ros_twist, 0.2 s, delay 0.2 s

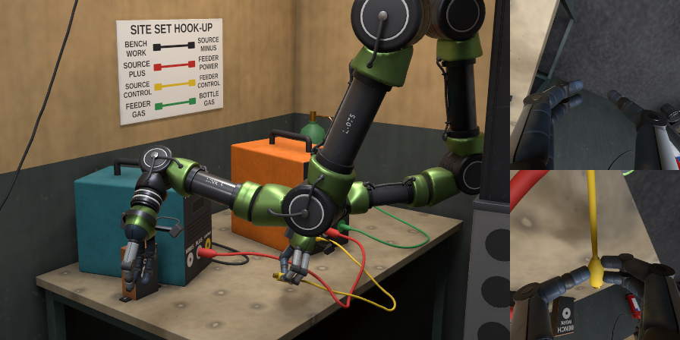R 388 -8 64, 24 39 -89, -69 71 12, 12, tips 0 -14 126, 12 15 130, -12 16 129. L 545 363 173, 5 17 -98, -28 95 15, 35, tips 0 26 145, 12 -25 146, -12 -26 147. Base. Camera -267 1376 712, 46 -86 -24, -88 -47 0

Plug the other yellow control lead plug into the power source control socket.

right_twist: {linear: {x: 0.106, y: -0.041, z: 0.101}, angular: {x: 0.10, y: 0.19, z: -0.29}}
right_gripper: {position: 0.001}
right_thumb: {thumb_x: 0.000, thumb_y: 0.000, thumb_z: 0.000}
right_index: {index_x: 0.000, index_y: 0.000, index_z: 0.000}
right_middle: {middle_x: 0.000, middle_y: 0.000, middle_z: 0.000}
left_twist: {linear: {x: 0.000, y: 0.000, z: 0.000}, angular: {x: 0.00, y: 0.00, z: 0.00}}
left_gripper: {position: 0.034}
left_thumb: {thumb_x: 0.000, thumb_y: 0.000, thumb_z: 0.000}
left_index: {index_x: 0.000, index_y: 0.000, index_z: 0.000}
left_middle: {middle_x: 0.000, middle_y: 0.000, middle_z: 0.000}
cmd_vel: {linear: {x: 0.000, y: 0.000}, angular: {z: 0.00}}
